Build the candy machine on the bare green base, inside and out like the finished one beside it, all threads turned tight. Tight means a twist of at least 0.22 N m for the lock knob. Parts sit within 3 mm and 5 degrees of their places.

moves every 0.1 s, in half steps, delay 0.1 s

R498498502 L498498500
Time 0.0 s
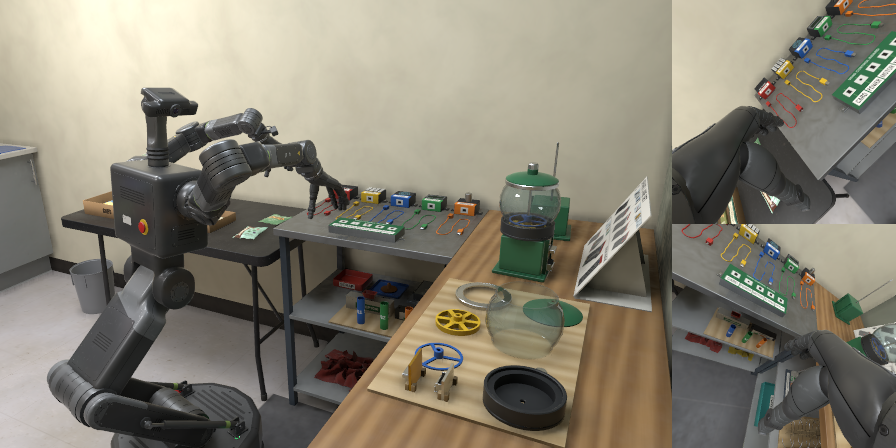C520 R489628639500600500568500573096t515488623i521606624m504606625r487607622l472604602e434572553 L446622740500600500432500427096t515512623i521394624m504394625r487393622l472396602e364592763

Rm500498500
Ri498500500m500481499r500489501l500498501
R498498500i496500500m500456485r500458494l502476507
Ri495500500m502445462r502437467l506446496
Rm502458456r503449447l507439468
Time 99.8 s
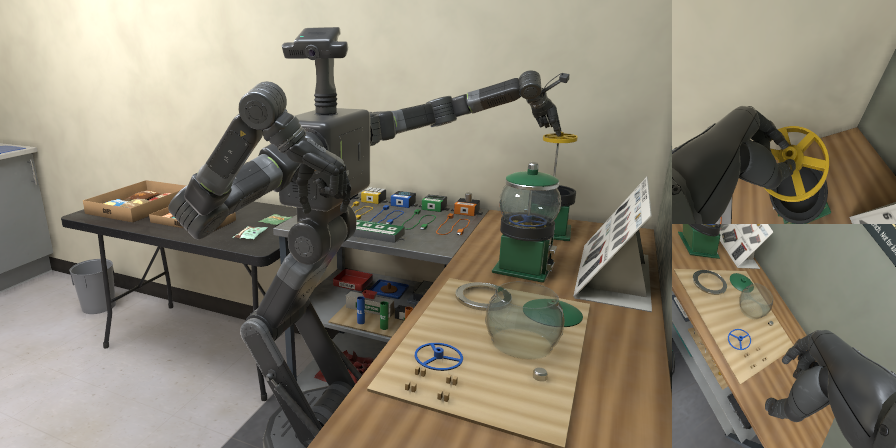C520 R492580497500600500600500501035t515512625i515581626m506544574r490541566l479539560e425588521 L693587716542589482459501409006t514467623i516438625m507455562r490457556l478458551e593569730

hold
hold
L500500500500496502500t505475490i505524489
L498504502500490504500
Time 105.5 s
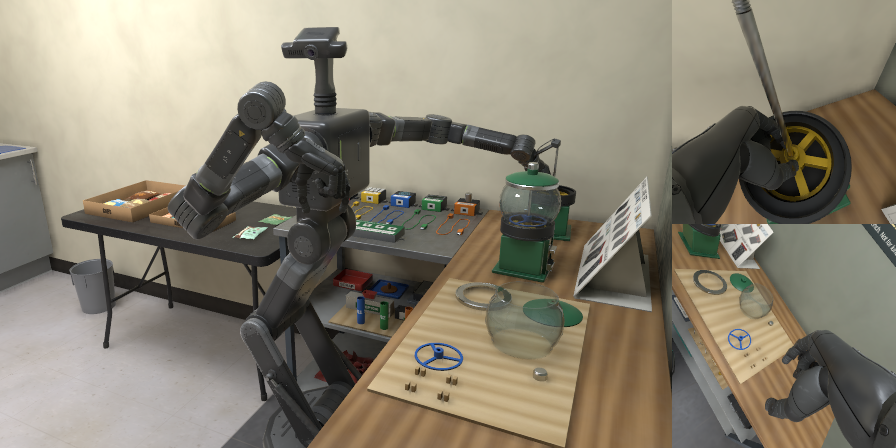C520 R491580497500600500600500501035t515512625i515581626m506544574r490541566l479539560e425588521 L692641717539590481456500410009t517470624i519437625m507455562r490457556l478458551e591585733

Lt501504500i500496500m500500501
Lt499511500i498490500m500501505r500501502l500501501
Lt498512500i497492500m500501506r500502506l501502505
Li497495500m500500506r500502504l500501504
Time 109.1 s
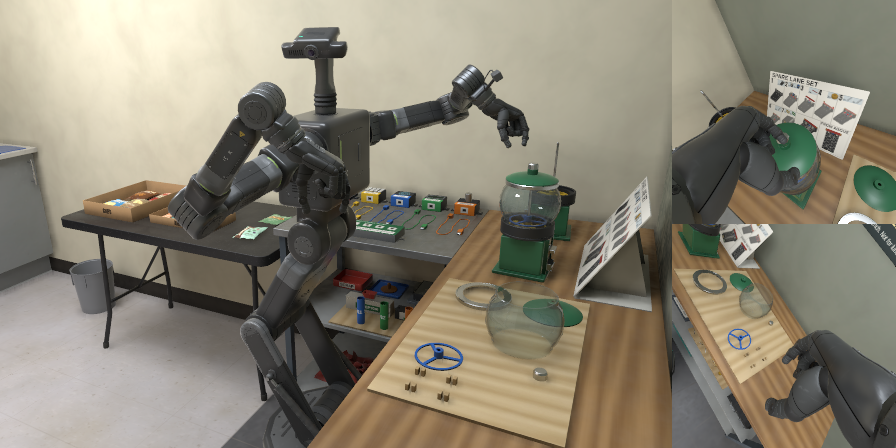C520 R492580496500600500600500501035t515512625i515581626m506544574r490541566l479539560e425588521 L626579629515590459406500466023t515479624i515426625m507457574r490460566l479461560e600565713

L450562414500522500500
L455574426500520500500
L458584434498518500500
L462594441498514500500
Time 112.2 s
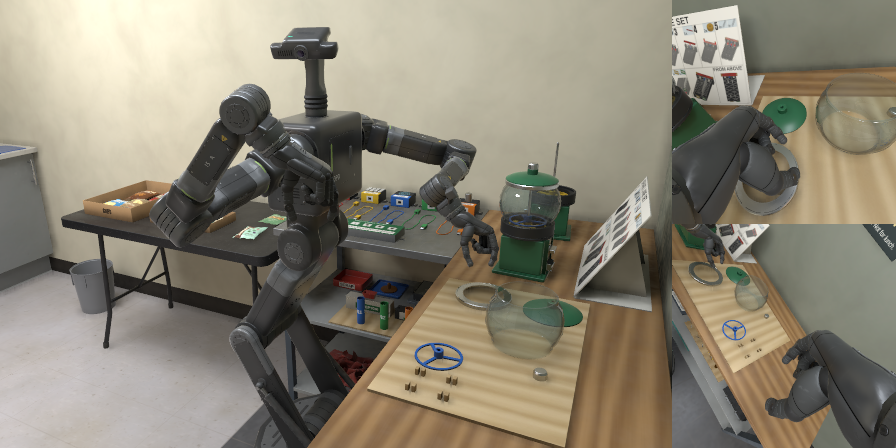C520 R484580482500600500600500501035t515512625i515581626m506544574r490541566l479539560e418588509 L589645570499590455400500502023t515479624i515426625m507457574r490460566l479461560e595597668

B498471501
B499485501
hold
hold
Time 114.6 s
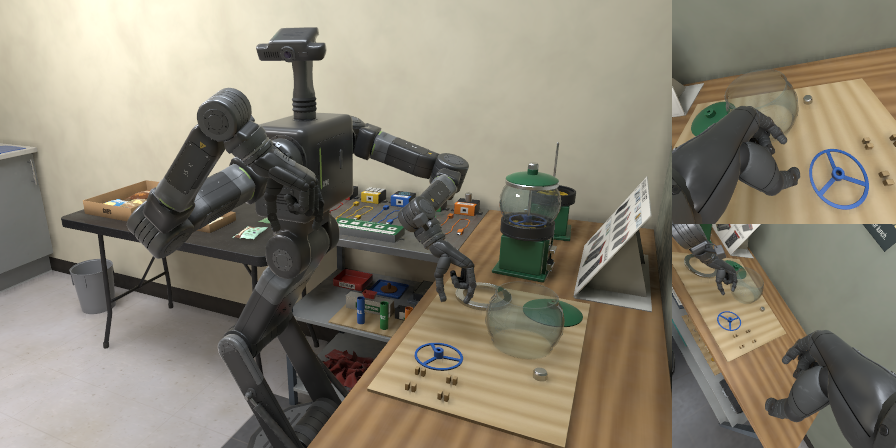C520 R479580473500600500600500501035t515512625i515581626m506544574r490541566l479539560e412588498 L565651533488589457404500526023t515479624i515426625m507457574r490460566l479461560e581600634

L449532422498520500500e454528436
L460540441498516500500e454548456
L472544460500510500500e455556474
L488540483500504500500e467550489
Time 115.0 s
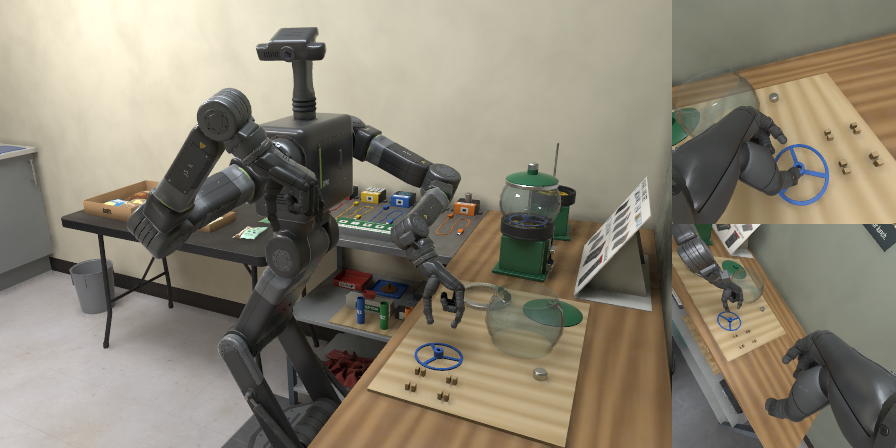C520 R479580473500600500600500501035t515512625i515581626m506544574r490541566l479539560e412588498 L555658519483589458408500538023t515479624i515426625m507457574r490460566l479461560e573605622

L498530496e478536498
L500522502
L500512502
L500504502
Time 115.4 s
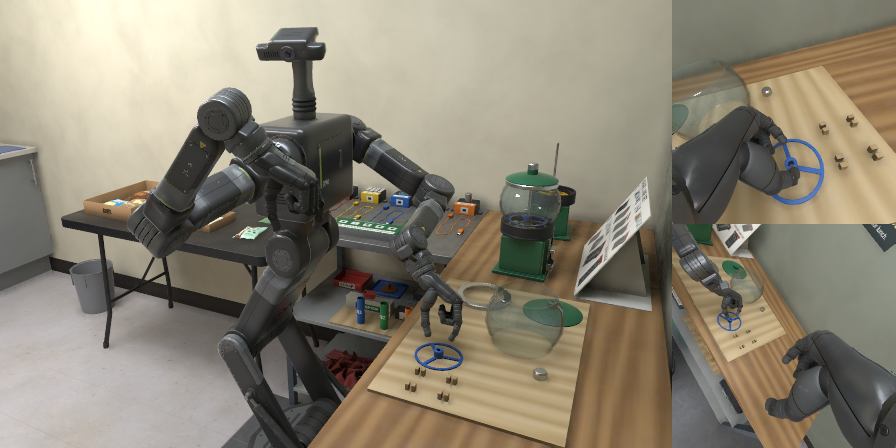C520 R479580474500600500600500501035t515512625i515581626m506544574r490541566l479539560e412588498 L554664517482589459408500539023t515479624i515426625m507457574r490460566l479461560e568613621

hold
hold
hold
L502522502
L502544502498500500500e480532504
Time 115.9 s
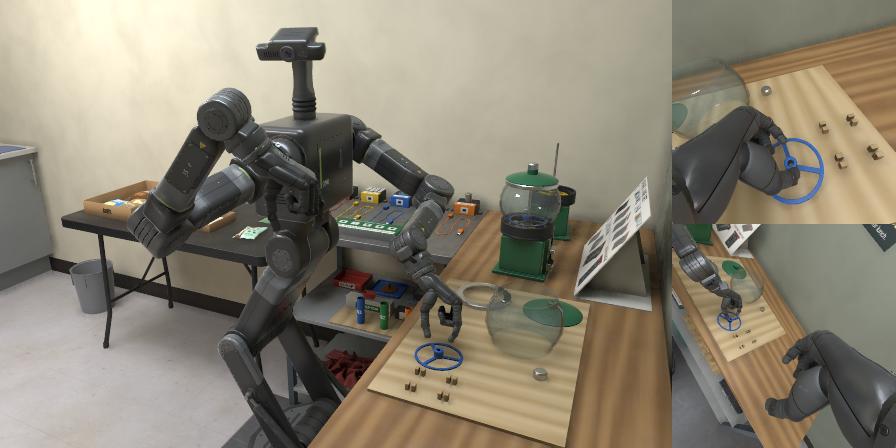C520 R479580473500600500600500501035t515512625i515581626m506544574r490541566l479539560e412588498 L554664517483589459408500539023t515479624i515426625m507457574r490460566l479461560e568614621

L500546504e476540506
L500530504e480532506
L502516502e488518501
L500512502
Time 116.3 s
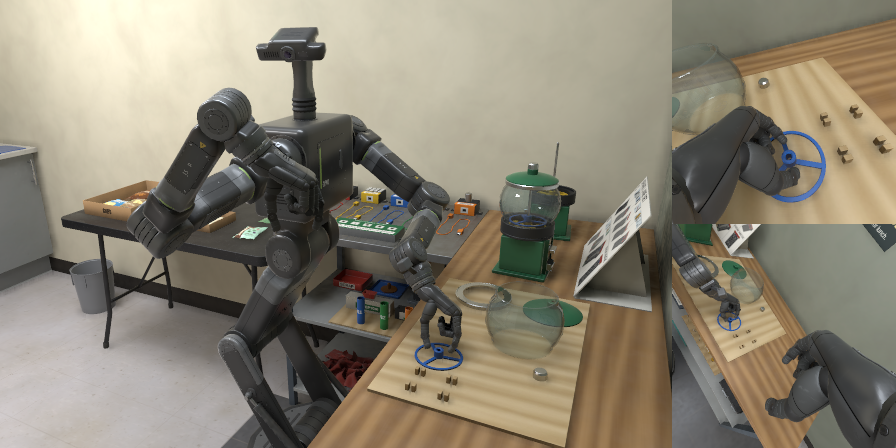C520 R479580473500600500600500501035t515512625i515581626m506544574r490541566l479539560e412588498 L554672517482589458408500539023t515479624i515426625m507457574r490460566l479461560e565620623

hold
L500502502
hold
hold
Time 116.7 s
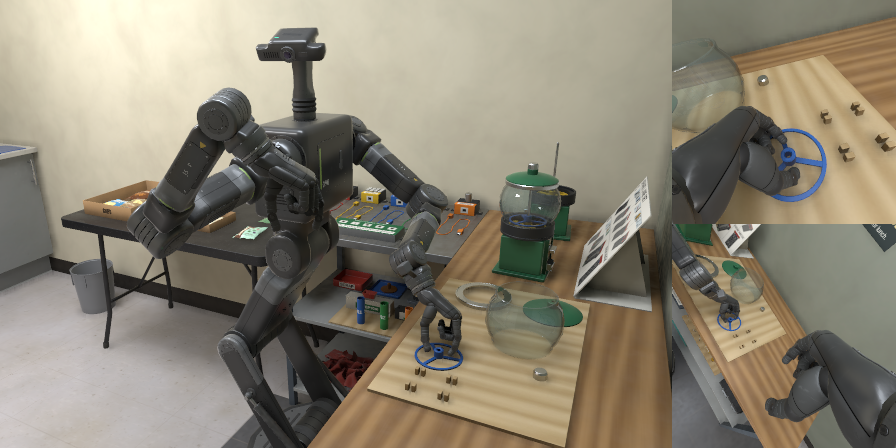C520 R479580473500600500600500501035t515512625i515581626m506544574r490541566l479539560e412588498 L554674517482589458408500539023t515479624i515426625m507457574r490460566l479461560e564621623

hold
Lt500498500i500502500
Lt500495500i500504500
L500500502i500504500
Lt500496500i500504500
Lt500497500i500504500
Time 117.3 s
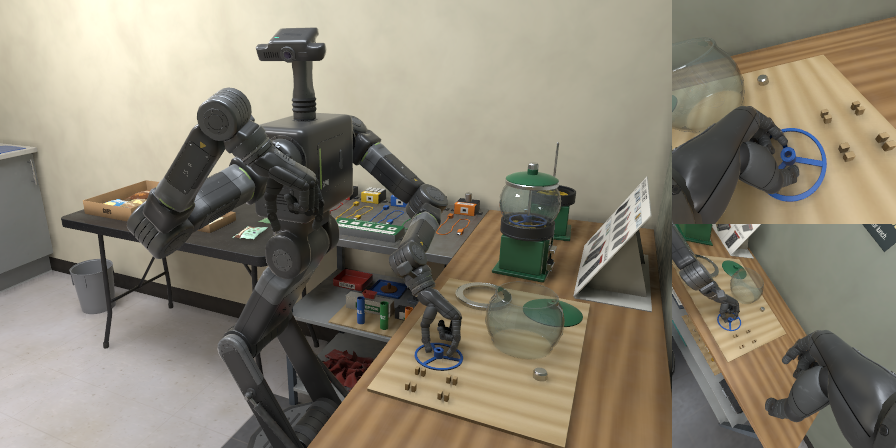C520 R479580473500600500600500501035t515512625i515581626m506544574r490541566l479539560e412588498 L554674517482589458408500539018t515476624i515430625m507457574r490460566l479461560e564621623

Lt500497500i500504500
Lt500497500i500504500
Lt500497500i500505500
Lt500497500i500505500
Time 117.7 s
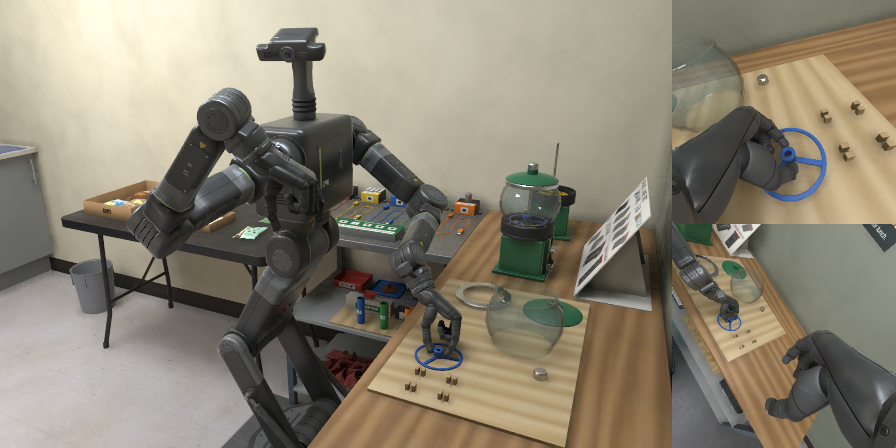C520 R479580473500600500600500501035t515512625i515581626m506544574r490541566l479539560e412588498 L554674517482589458408500539012t515472624i515434625m507457574r490460566l479461560e564621623

Lt500497500i500505500
Lt500501500i500501500
Lt500490497i501510496m500500498r500500498l500500499
Lt501480493i503520492m500500497r500500497l501500497
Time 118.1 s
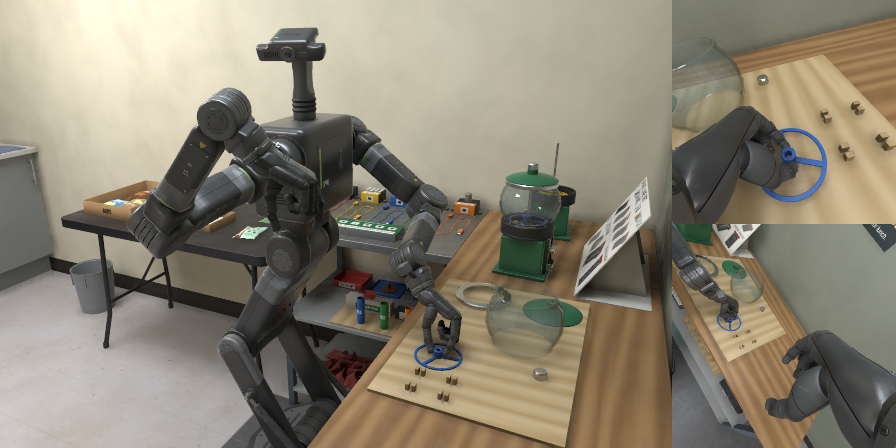C520 R479580473500600500600500501035t515512625i515581626m506544574r490541566l479539560e412588498 L554674517482589458408500539010t515471624i515437626m507457574r490460566l479461560e564621623

Lt503472489i505526488m500500497
Lm500500497r500500497l501499497
Li505525489m500500497r500500497l501500497
Lt503474490m500500497r500500497
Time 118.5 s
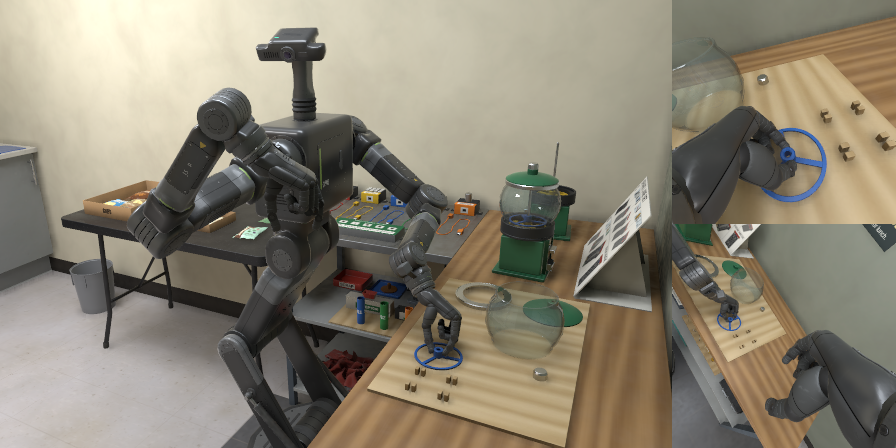C520 R479580473500600500600500501035t515512625i515581626m506544574r490541566l479539560e412588498 L554674517482589458408500539006t515469624i516439625m507456571r490460562l479460556e564621623

Lm500500497r500500497l500500498
hold
Lm500500497r500499497l500500498
L502494502
L502488502m500500497l500499498
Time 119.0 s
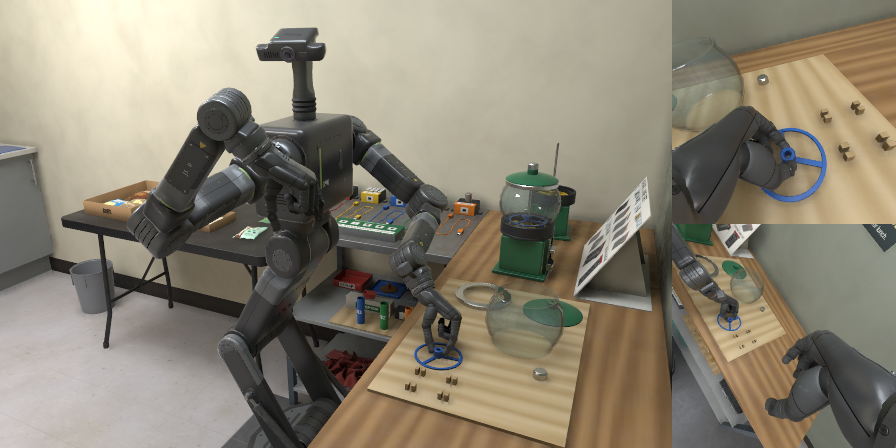C520 R479580473500600500600500501035t515512625i515581626m506544574r490541566l479539560e412588498 L554674517482589458408500539006t515469624i515439625m507456567r490460559l479460554e564621623

L502480502
L500470504m500499498r499499499
L505454510500498500500
L514438521m500499499r499499499l500499499
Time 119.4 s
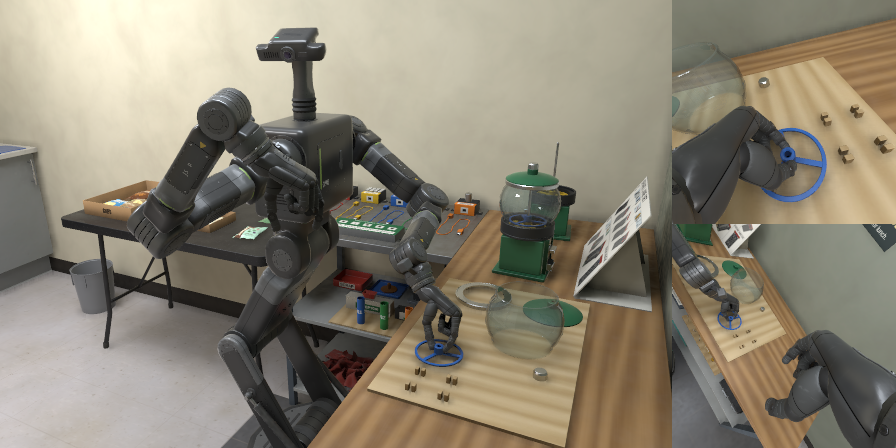C520 R479580473500600500600500501035t515512625i515581626m506544574r490541566l479539560e412588498 L554671517482589458408500539007t515469624i515439625m507456564r490459557l479459552e565620623

L523426536500494500500e536468523
L537416553500492500500e546462536
L544410566500490500500r500498499e548460546
L549412574500488502500e547462554
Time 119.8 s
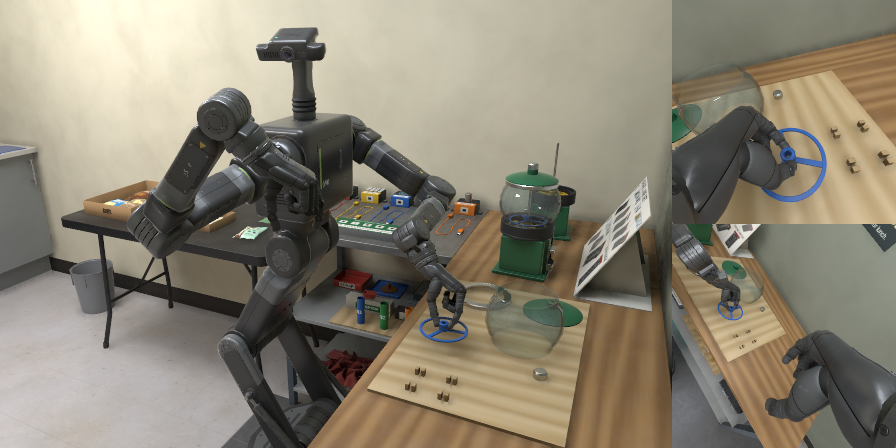C520 R479580473500600500600500501035t515512625i515581626m506544574r490541566l479539560e412588498 L559657523484589457407501535007t515469624i515439625m507455563r490458556l478458551e571615628

L551416578500488502500
L554418579500488500500
L556422581500488500500
L556422583500486500500e532460563
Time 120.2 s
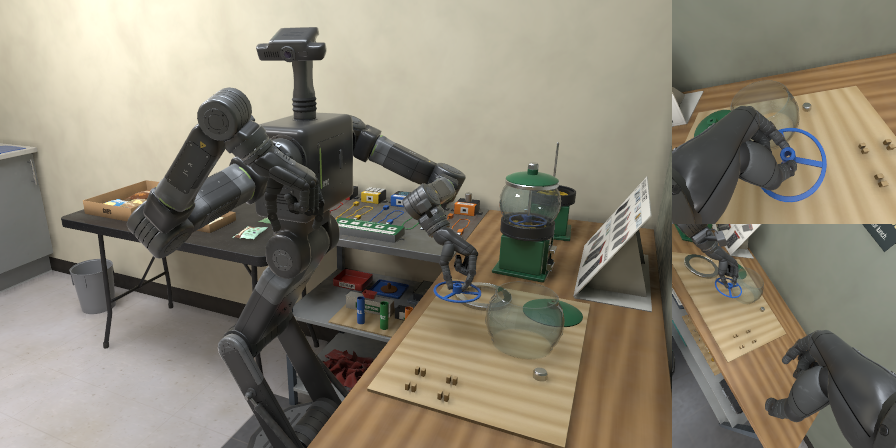C520 R479580473500600500600500501035t515512625i515581626m506544574r490541566l479539560e412588498 L569641538487589456404500528007t515469624i516439625m507455563r490457556l478458551e580608640

L558424583502486500500e530456565
L558424583502486500500e526456564
L549436574500488500500e520464560
L535452555500492500500e512474543
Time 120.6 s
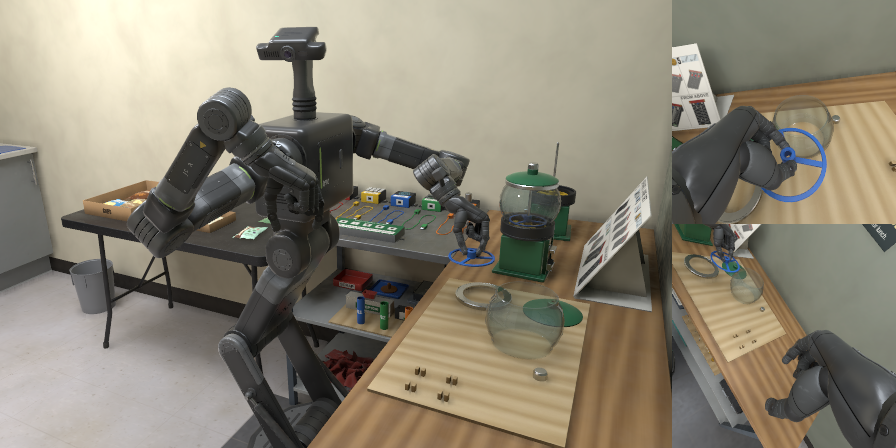C520 R479580473500600500600500501035t515512625i515581626m506544574r490541566l479539560e412588498 L580626553492589455402501519007t515469624i516439625m507455563r490457556l478458551e587600653

L523468534500494500500
hold
hold
hold
